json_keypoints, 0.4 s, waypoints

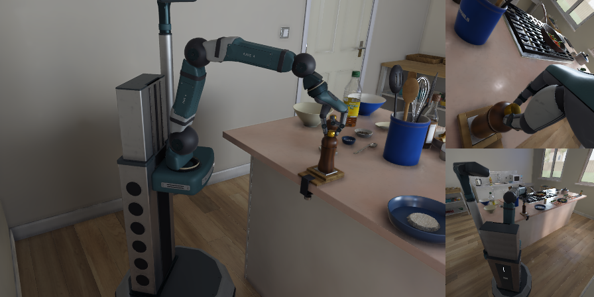R 593 -68 163, 0 0 -100, 99 -15 0, 10, tips 17 28 125, 15 62 126, 7 44 70. Base. Camera 457 -1208 578, -18 90 -41, 98 21 2
{"arm": {"points": [592.8, -68.0, 282.9, 578.3, -65.7, 162.8, 607.8, -70.3, 162.9], "thumb": [17.1, 28.1, 125.2], "index": [15.4, 61.9, 126.1], "middle": [6.6, 43.9, 70.0]}, "base": [0.0, 0.0, 0.000]}

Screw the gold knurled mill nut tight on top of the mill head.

{"arm": {"points": [592.7, -68.0, 282.8, 575.7, -65.1, 162.8, 610.1, -70.5, 162.8], "thumb": [5.5, 25.6, 125.0], "index": [25.0, 64.7, 125.9]}}
